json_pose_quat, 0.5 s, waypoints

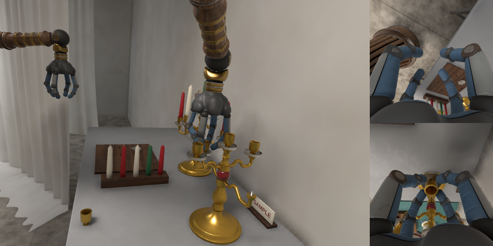R 675 -477 225, 0 1 -100, 39 -92 -1, 36, tips 0 -28 178, 28 0 178, 0 28 178, -28 0 178. L 471 360 259, 0 0 -100, 66 75 0, 59, tips 0 40 179, 39 0 179, 0 -39 179, -39 0 179. Camera 93 -936 468, 69 68 -24, 71 -69 11
{"right": {"position": [0.675, -0.477, 0.225], "rotation": [0.004, -0.980, -0.197, -0.001], "gripper": 0.036, "thumb": [0.000, -0.028, 0.178], "index": [0.028, 0.000, 0.178], "middle": [0.000, 0.028, 0.178], "ring": [-0.028, 0.000, 0.178]}, "left": {"position": [0.471, 0.360, 0.259], "rotation": [0.002, 0.352, 0.936, -0.001], "gripper": 0.059, "thumb": [0.000, 0.040, 0.179], "index": [0.039, 0.000, 0.179], "middle": [0.000, -0.039, 0.179], "ring": [-0.039, 0.000, 0.179]}}

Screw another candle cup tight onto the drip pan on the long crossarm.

{"right": {"position": [0.674, -0.478, 0.224], "rotation": [0.003, -0.789, -0.614, -0.003], "gripper": 0.039, "thumb": [0.000, -0.028, 0.179], "index": [0.029, 0.000, 0.178], "middle": [0.000, 0.030, 0.179]}, "left": {"position": [0.471, 0.359, 0.259], "rotation": [0.002, 0.352, 0.936, -0.002], "thumb": [0.000, 0.041, 0.179]}}
